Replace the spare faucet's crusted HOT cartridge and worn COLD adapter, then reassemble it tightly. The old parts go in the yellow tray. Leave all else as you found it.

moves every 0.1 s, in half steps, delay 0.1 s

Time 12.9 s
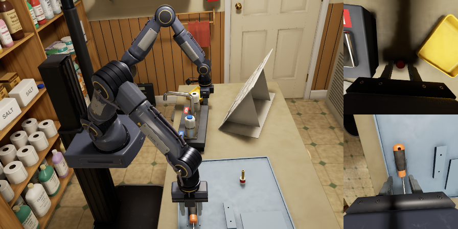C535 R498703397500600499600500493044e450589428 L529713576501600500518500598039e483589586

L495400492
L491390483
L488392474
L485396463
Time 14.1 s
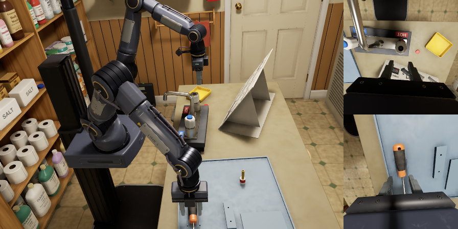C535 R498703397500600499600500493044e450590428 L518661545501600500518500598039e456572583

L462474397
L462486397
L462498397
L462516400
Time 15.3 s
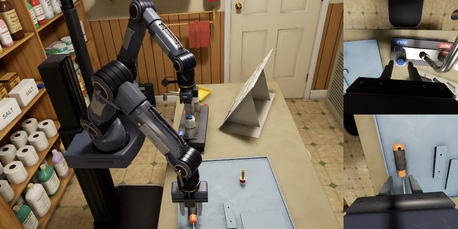C535 R498703397500600499600500493044e450589428 L503674501500600500518500598039e464577557

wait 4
L498498503
hold
hold
hold
L500512500500500500496
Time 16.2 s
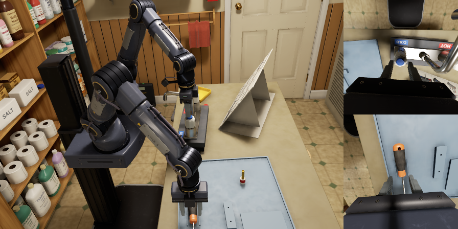C535 R498703397500600500600500493044e450590428 L504674501500600500518500598039e463577557

L503524499
L502528501
L499520502
L498510503
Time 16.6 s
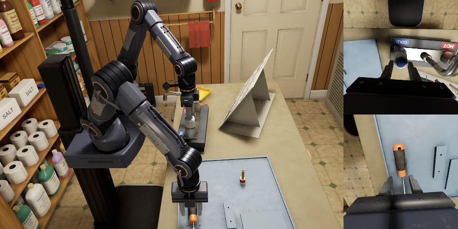C535 R498703397500600500600500493044e450590428 L504679501500600500518500598035e465578555

L498504503
hold
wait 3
L497498501500500500464
hold
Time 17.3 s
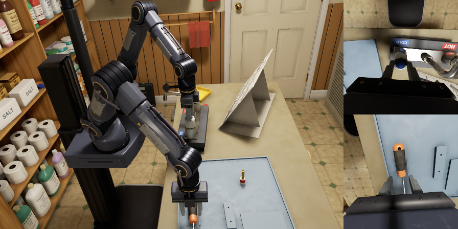C535 R498703397500600499600500493044e450590428 L504679501500600500518500598035e465579555

hold
hold
hold
hold
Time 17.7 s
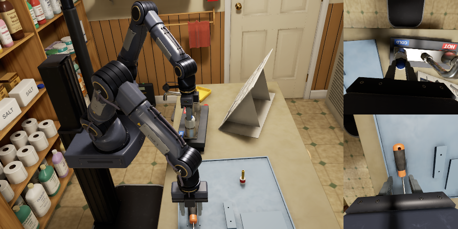C535 R498703397500600499600500493044e450590428 L504679501500600500518500598024e465579555

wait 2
L499478502
L501462494
L507466469
L512492442
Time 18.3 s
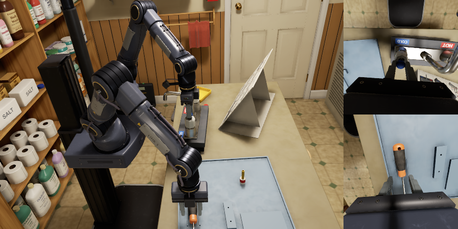C535 R498703397500600499600500493044e450589428 L505674498500600500518500598024e465578555

L519520418
L521538407
L522554406
L523562409
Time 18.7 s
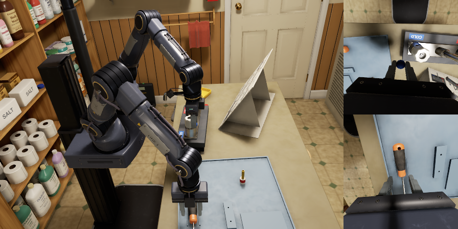C535 R498703397500600499600500493044e450589428 L509681480500600501518499598024e471588539

L521572415
L519576423
L516586430
L514590443
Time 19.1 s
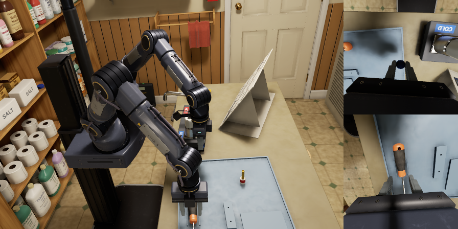C535 R498703397500600499600500493044e450589428 L514699462500600501518499598024e476605524

L508588463
L504578481498498499500
L500554496
L498532499
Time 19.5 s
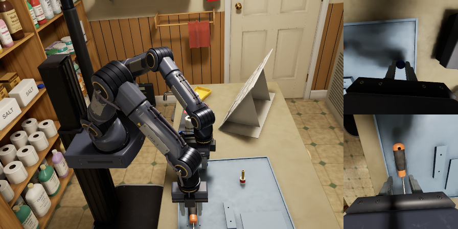C535 R498703397500600499600500493044e450589428 L515712458500600500517500599024e478617517

L499512502
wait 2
L498500503
R499500502500500500497
R501510505500498500497
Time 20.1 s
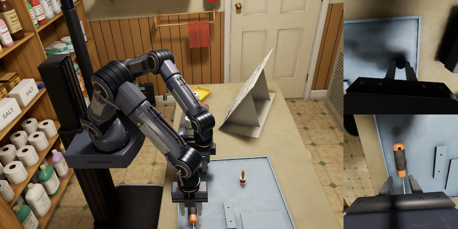C535 R498703397500600500600500493044e450589428 L515714458500600500517500599024e479617517

R503524507500494500500
R503534507
R502538504
R501534503498498499500
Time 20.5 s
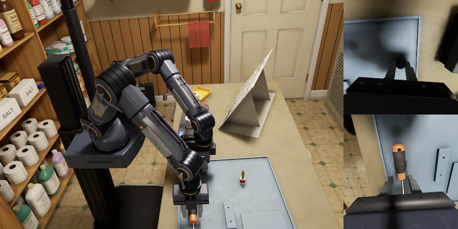C535 R499709398499600500600501496041e454593426 L515714458500600500517500599024e479617517

R499524502
R496510502500500500500
hold
R499498502
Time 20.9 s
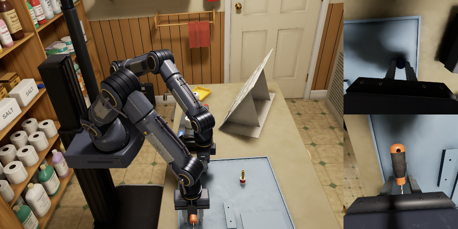C535 R499713398499600499600501497041e456595425 L515714458500600500517500599024e479617517

hold
hold
hold
R499498502500500500460
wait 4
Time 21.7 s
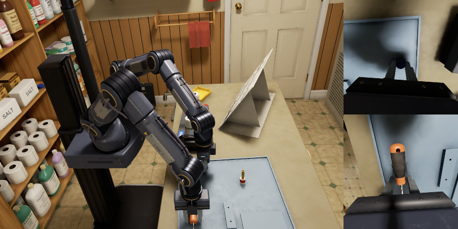C535 R499714398499600500600501496027e456595425 L515714458500600500517500599024e479617517

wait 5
R498498503
hold
hold
L499500502500500500532
R496498502
hold
hold
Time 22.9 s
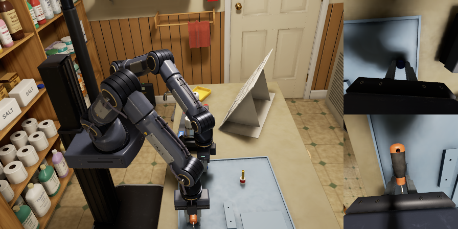C535 R499714398499600500600501497026e456595425 L515714458500600500517500599036e479618517

hold
hold
R499484502 L496482502
R499460502 L496456502
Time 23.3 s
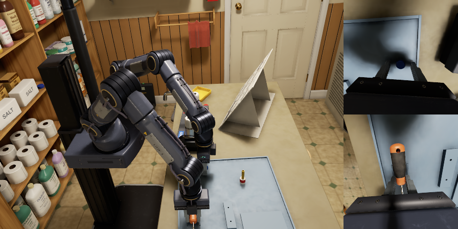C535 R499714398499600500600501496026e455594425 L515714458500600500517500599056e478617517

R500434507 L499424502
R497418517 L499402502
R498416538507500500500 L499388502
R498422564520502498500 L499382502
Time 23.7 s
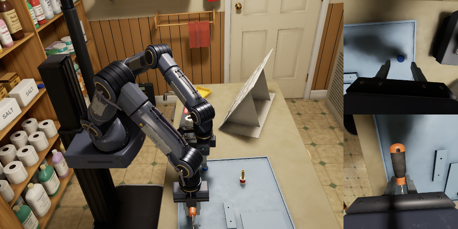C535 R499700400500600500600500496026e448586430 L515698458500600500517500599056e476608520

R500436589530502497500 L498384503
R501444603535502496500 L497386501
R500450612535502496500 L496386507
R500452612534504497500 L491388518
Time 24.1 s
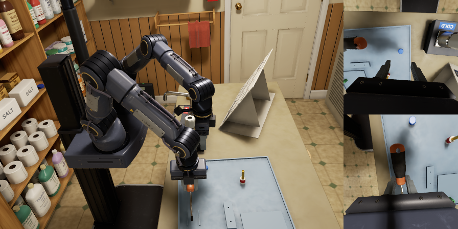C535 R499688418502598520600499495026e440581433 L515674458500600500517500599056e472601524

R499452609534504497500 L486398534490500501500
R498456599532502498500 L479424546470498503500
R499458595530502497500 L474442559456496506500
R500456600532502498500 L465446573446494507500
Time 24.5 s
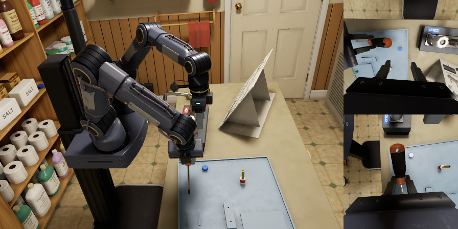C535 R498679439504591541600499493026e436579435 L512656465499599487516513598056e469586541

R499450607534502497500 L459448583444494508500
R499450607534502497500 L458452589444496508500
R499452602532502498500 L460456586447496510500
R499460586527502498500 L468462572455496508500
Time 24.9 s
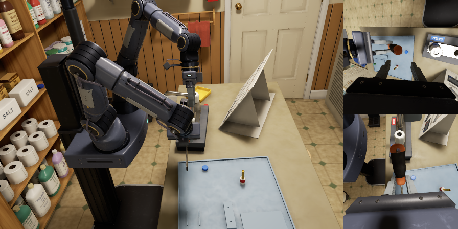C535 R499669460506579561600499491026e432577437 L504646481496587450511550586056e461574575

R498470564520502498500 L475470553468498506500
R497482531512502500500 L486484527484500504500
R499492509504500500500
L497500501
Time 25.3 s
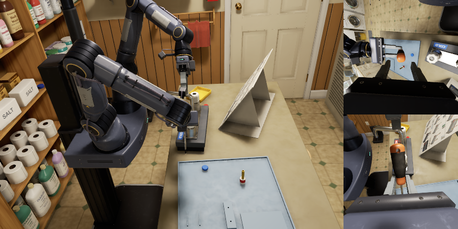C535 R498664471507571570599500490026e431576438 L501641490494575434508566574056e457573586

hold
hold
hold
L497518486
L495536469
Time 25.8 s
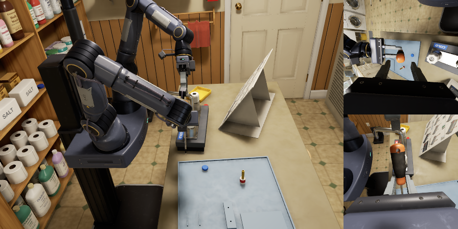C535 R499664471507571570600500490026e431576438 L500641490494575434508566575056e458573586

L492552455
L492554451
L491554453
L493548458
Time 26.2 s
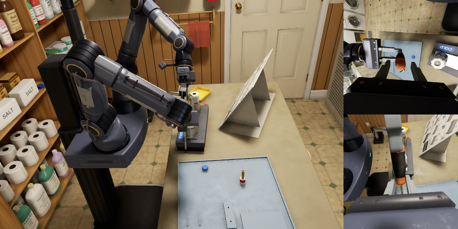C535 R499664471507571570599500490026e431576438 L500652480493575434508566575056e465576578

L495538466
L497526477
L497512489
hold
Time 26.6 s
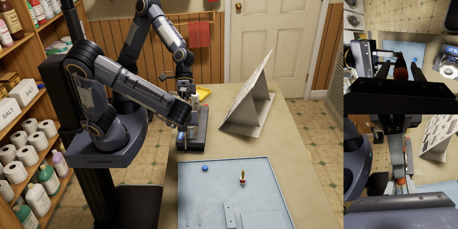C535 R499664471507571570600500490026e431576438 L499660473493575434508566575056e469578572

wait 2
L499500502500500500460
L499500502500500500460
L498498503500500500460
L498498503
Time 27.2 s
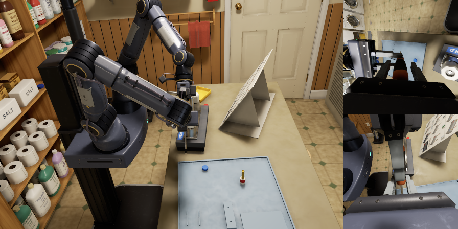C535 R499664471507571570600500490026e431576438 L499660473493575434508566575056e469578572

hold
L499500502500500500460
L499498502500500500469
hold
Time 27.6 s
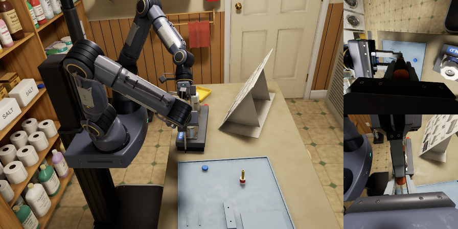C535 R499664471507571570599500490026e431576438 L499660473493575434508566575029e469578572

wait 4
R496500502500500500522
hold
hold
hold
R499498502
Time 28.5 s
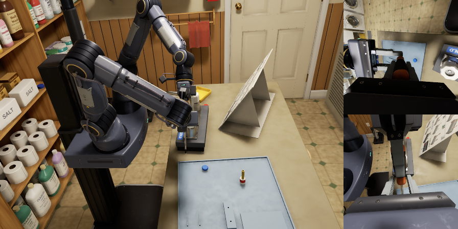C535 R498664471507571570599500490048e431576438 L499660473493575434508566575029e469578572

hold
hold
hold
R495482485
R495462466
